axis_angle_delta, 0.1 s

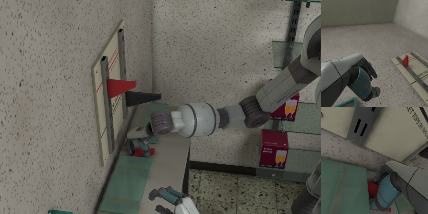R 738 -106 21, 0 -6 -100, 87 -49 2, 61, tips 21 17 153, 30 98 155, 6 98 155. L 549 417 302, 85 -47 -25, -21 13 -97, 31, tips 22 -32 153, 30 -83 155, 6 -84 154. Base. Camera 383 1303 1256, 15 -81 -56, -98 -18 0

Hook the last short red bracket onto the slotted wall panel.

right position: 0.1 -0.1 0.1; rotation: -0.65 -0.76 -0.06 0.3; gripper: 5.1; thumb: 0.1 0.5 0.0; index: 0.0 -0.5 0.0; middle: 0.0 -0.5 0.0
left position: 0.1 0.0 0.0; gripper: 3.1; thumb: 0.0 0.0 0.0; index: 0.0 0.0 0.0; middle: 0.0 0.0 0.0
base: 0.0 0.0 0.0
